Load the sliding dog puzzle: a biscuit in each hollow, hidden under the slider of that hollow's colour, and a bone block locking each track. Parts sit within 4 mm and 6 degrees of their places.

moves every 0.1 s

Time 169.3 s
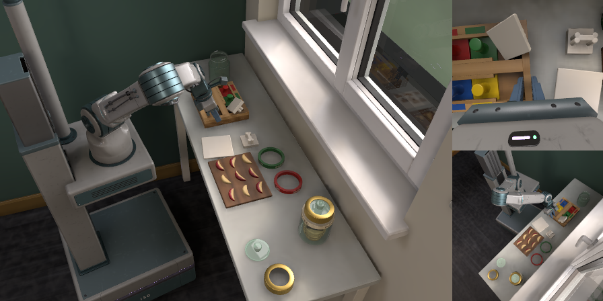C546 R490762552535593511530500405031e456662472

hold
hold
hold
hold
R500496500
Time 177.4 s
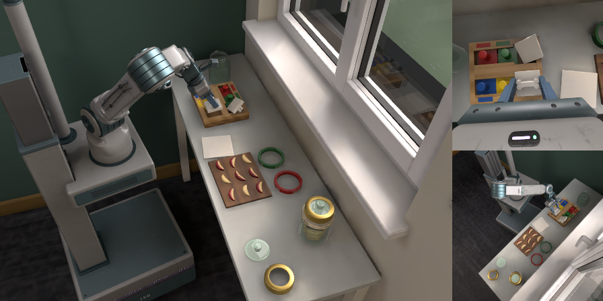C546 R487749561545588514530500404047e450654476

R498511503
R500507501
R500504500
R501502500500500499500
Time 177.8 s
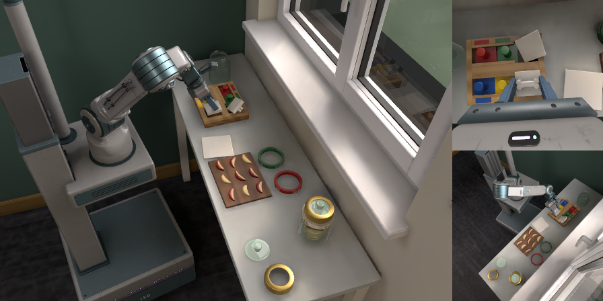C546 R487752561545588514530500405047e452655478

hold
hold
hold
R500502500
R499504500501500500500
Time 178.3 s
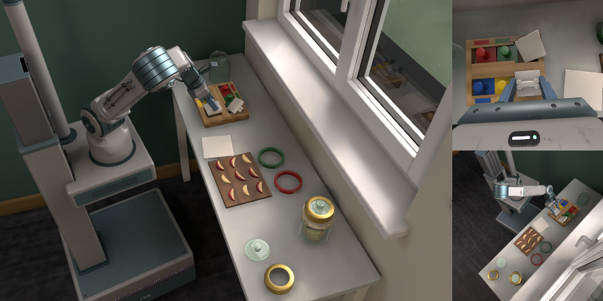C546 R487752561546588514530500404047e452655478

R499505500
R499505500e505505499
R499504500
R499504500
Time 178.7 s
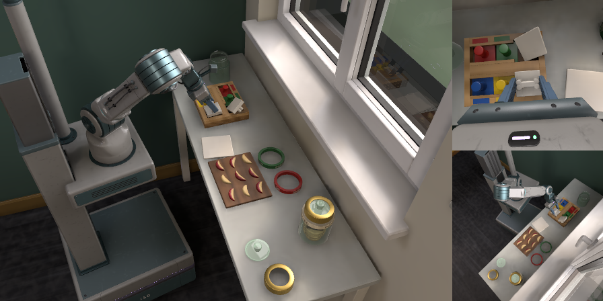C546 R486754561546588515530501405047e454656478

R499504499499500501500
R500505500499500502500
R501505500499500504500
R501505501499500505500
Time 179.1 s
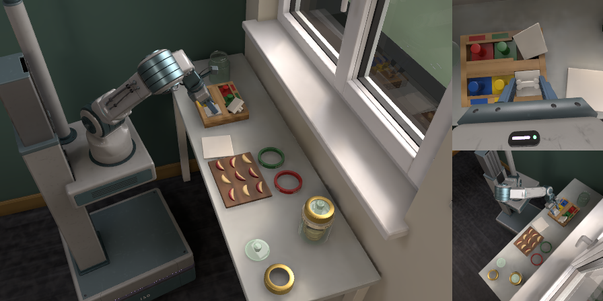C546 R486756561544589514530500404047e455657479

R501505501499500504500
R501505500499500502500
R501503499499500501500
R500501500
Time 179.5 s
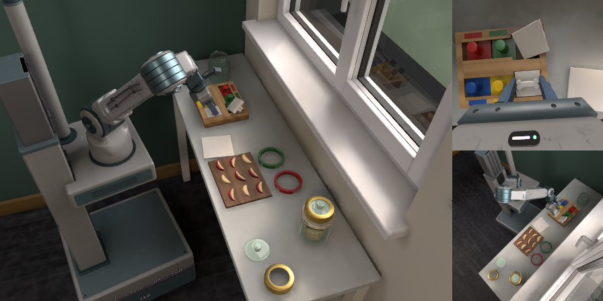C546 R487758561540591513530500405047e457659479

R500501500
hold
R500500500500500500500
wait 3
R500500500500500500510
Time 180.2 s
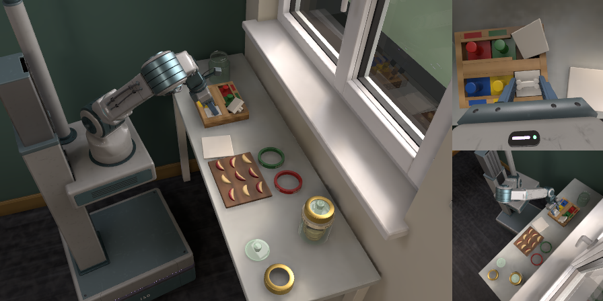C546 R487758561539591513530500404047e457659479

R500500500500500500509
hold
hold
hold
R500496500
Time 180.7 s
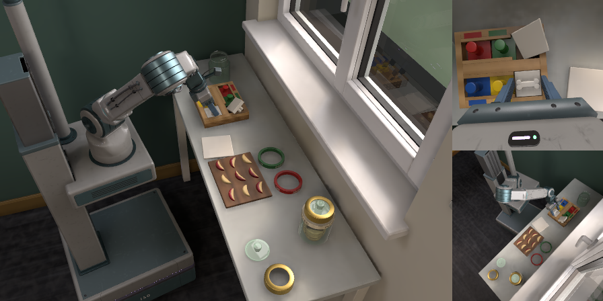C546 R487758561539591513530500405056e457659479

R499492500
R498485499
R497479499501501501500
R497478499503502504500
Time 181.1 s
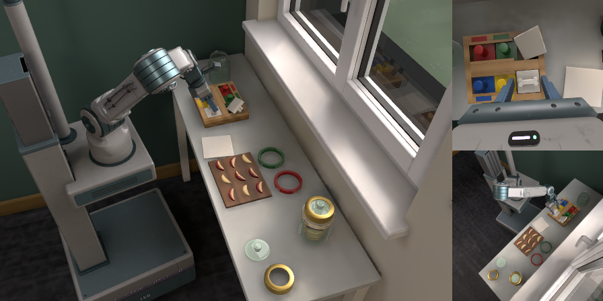C546 R486752561539591513529501404056e453656478

R497481499506504508511e493506479
R499486496508506512500e499516473
R502488494509507514500
R506491491510507514500
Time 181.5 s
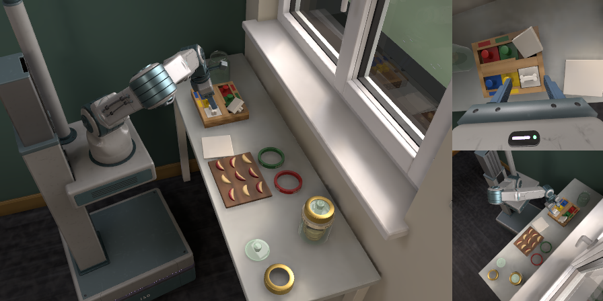C546 R486745559525595521519516403067e451660468

R510493488510507514500
R512494486510507515500
R512494486510507515500
R512494487510508515500
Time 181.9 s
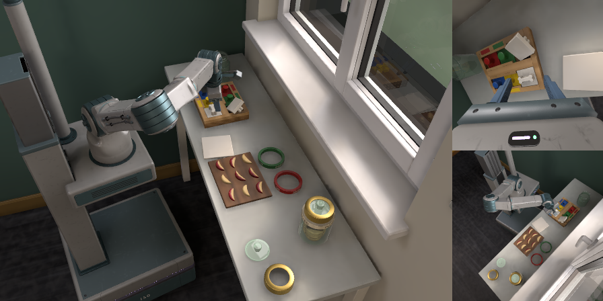C546 R490743554510594532506531405067e452672456

R513494486510508515500
R513494486510508515500
R513494486510507514500
R513493487510507514500e503531484
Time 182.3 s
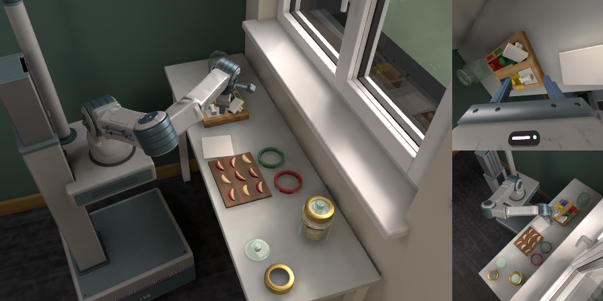C546 R496740548493588547486545412067e452683448

R515494487510507515500e504530487
R516495488510508515500e505529490
R515496491510508515500e505525493
R514497496510507514500
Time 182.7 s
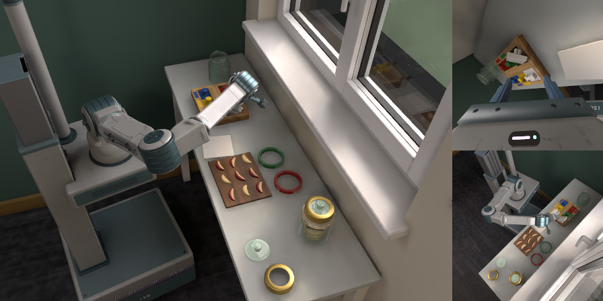C546 R502738543481578560467553422067e454695443

R514499499510507514500
R513502504510508515500
R513503506510508515500
R513505510510507514500e513534503
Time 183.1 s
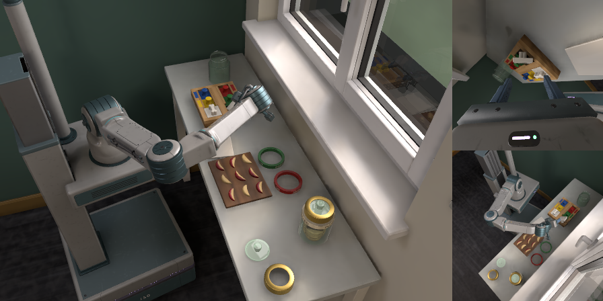C546 R508739545474563573448554434067e458704443

R513507512510507513500e513539504
R511511512508506511500e511535505
R508515511505504508500e507526504
R503516510503502504500
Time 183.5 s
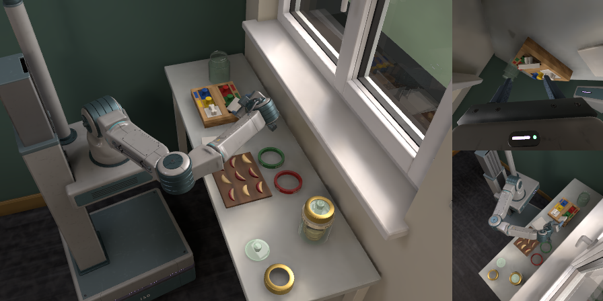C546 R512744550471552580436552443067e462718445

R500516508
R498512504
R499507502
hold
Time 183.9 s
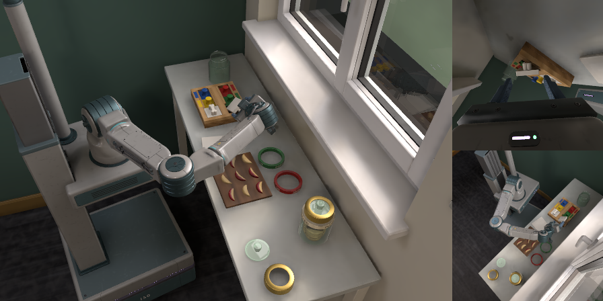C546 R511748551471551581436552444067e463722445

hold
hold
R499502503
R498504506
R496506510
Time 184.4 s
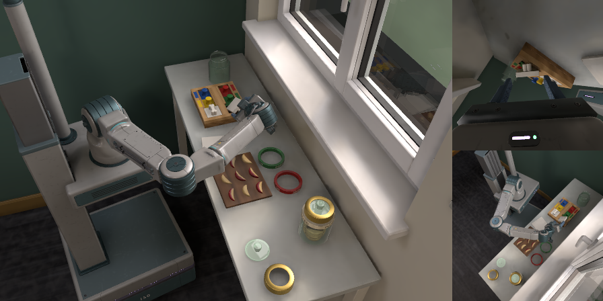C546 R511749553471551581436552444067e463722446

R496507512
R496508513
R496507512
R496506509
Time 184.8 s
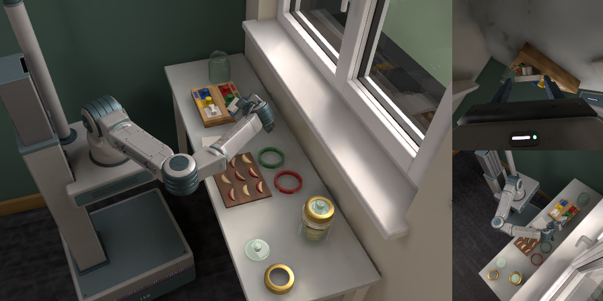C546 R509752558471551581436552444067e465723447

R497504507
R499503504
R499501502
R500500501
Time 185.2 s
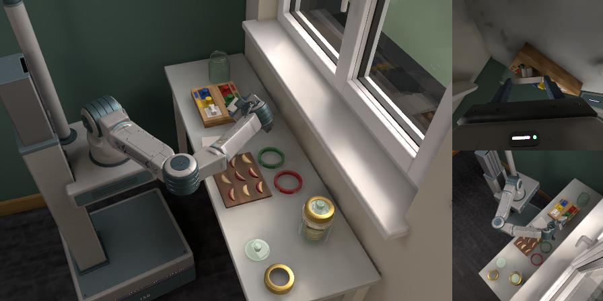C546 R508753559471551581436552444067e466723448

R500500501500500500483
hold
hold
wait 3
R500498500
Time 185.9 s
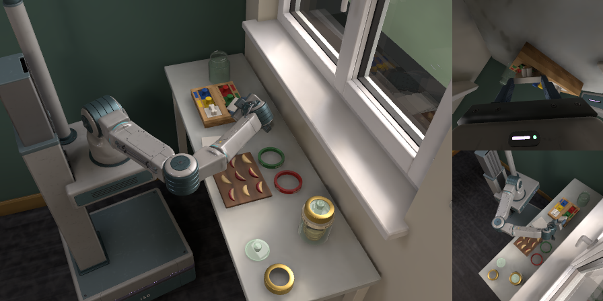C546 R509753560471551581436552444057e466723448

R500494500
R500489500
R500486500
R500484500
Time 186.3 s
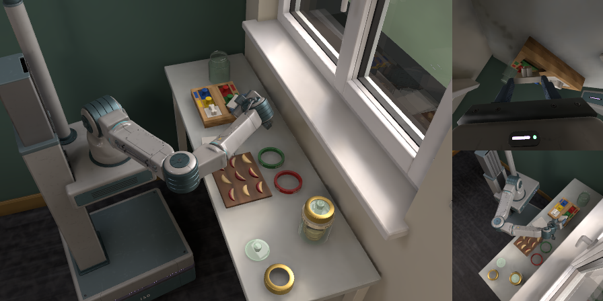C546 R509748559471551581436552444057e466721448

R499484500
R499487499501498497500
R499490498503496494500
R499492498504493490500
